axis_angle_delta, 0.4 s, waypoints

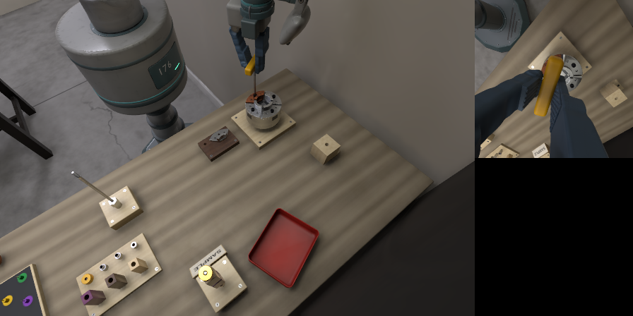R 498 -16 196, 1 -1 -100, 100 5 1, 16. Base. Camera 721 -476 621, -29 42 -86, 88 47 -7

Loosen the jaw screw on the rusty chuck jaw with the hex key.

position: -0.3 0.6 0.0; rotation: 0.01 0.00 1.00 50.9; gripper: 0.0
base: 0.0 0.0 0.0
